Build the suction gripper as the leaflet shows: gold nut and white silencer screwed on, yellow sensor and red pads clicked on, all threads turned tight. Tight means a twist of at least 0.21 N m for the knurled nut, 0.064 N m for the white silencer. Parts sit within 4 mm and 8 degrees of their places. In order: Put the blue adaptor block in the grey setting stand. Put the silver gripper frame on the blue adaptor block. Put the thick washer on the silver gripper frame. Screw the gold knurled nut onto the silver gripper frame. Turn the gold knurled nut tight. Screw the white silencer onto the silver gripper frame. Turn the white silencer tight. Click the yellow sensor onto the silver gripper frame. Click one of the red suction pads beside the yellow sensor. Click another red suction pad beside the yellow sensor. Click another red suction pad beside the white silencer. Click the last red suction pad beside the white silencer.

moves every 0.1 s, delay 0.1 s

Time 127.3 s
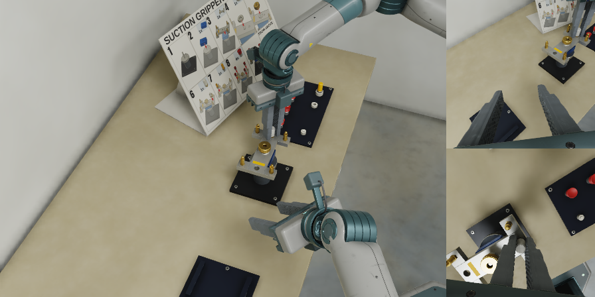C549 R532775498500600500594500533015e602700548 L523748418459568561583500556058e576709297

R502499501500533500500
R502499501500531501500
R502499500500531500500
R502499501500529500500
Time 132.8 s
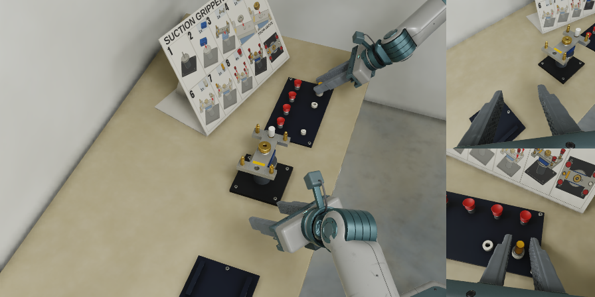C549 R570795566432571519527500596012e683718596 L523748419459568561583500556058e575708297

hold
R501498499
R501493499
R501487499
R500475498
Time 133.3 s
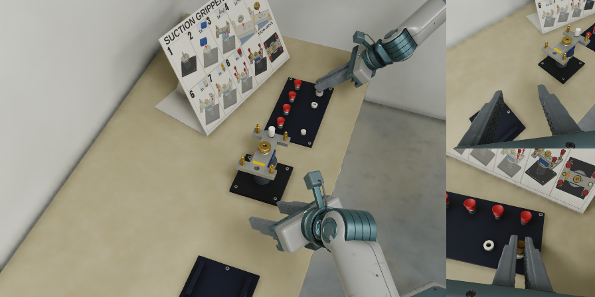C549 R570794566432571519527500596012e684717596 L523748419459568561583500556058e575708297

R498466494
R493461486500498500500e492483498
R488462475500497500500e482479498
R481465463500496500500e466478495
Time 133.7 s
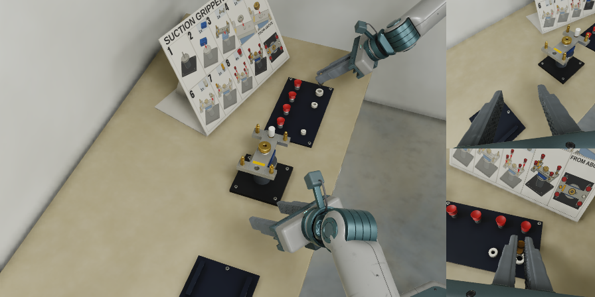C549 R569783563432571518526500597012e682712595 L523748419459568561583500556058e575709297

R475468454500495500500e454478492
R473471448500494500500e450477490
R472472446500494500500e448476487
R473472446500494500500e447477483
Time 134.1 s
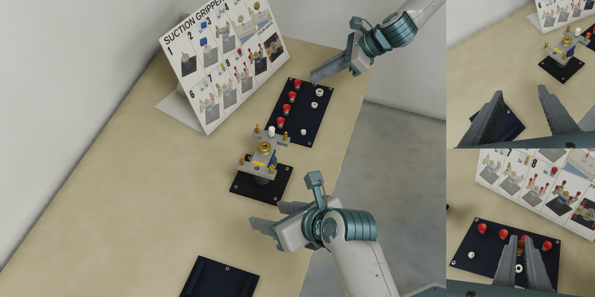C549 R560772546431571514520500598012e666703592 L523748419459568560583500556058e575709297

R473472446500494501500e448477480
R473474446499494501500e450476477
R472476446499494501500e451476474
R472480446500494500500
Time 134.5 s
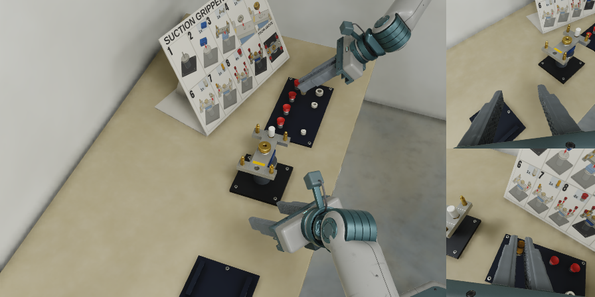C549 R550763527430571509513500599012e647694584 L523748419459568560583500556058e575709297

R471485445500494500500
R471491443500494500500e449490467
R471495442499493501500e450493463
R471498442500493501500e452495462
